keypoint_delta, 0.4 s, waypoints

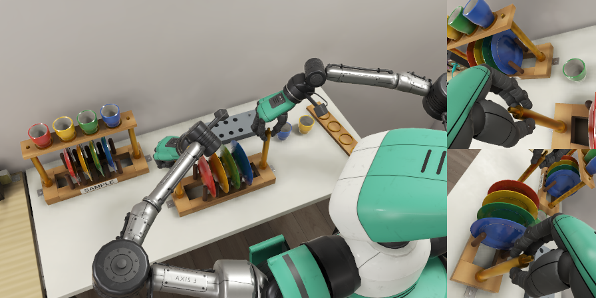R 142 917 750, 0 100 1, -97 0 -25, 10, tips 14 35 124, 25 60 125, 6 61 125, -9 40 60, -21 39 54. L -108 920 643, 1 100 -1, 84 -1 -54, 10, tips 16 -35 124, 24 -60 125, 6 -60 125, -10 -40 60, -21 -40 54. Base. Camera 1946, 1 80 60, 100 -2 0

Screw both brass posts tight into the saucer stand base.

R500499500489501483511500513t502510497i499494498m500494498r499501498l500501498 L499500499478501498522500504t499489496i499506498m500507497r500499497l500498497 B500500500
